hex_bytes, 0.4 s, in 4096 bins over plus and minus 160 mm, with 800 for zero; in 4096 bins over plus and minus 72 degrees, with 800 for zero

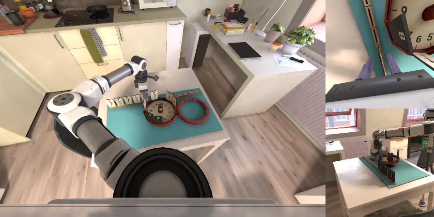R -120 579 534, 0 100 0, 21 0 -98, 40. Base. Head 0 54. Camera 1421, 0 81 59, 100 0 0

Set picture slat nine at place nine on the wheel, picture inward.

7FD80C835800800800FF6800800800800800
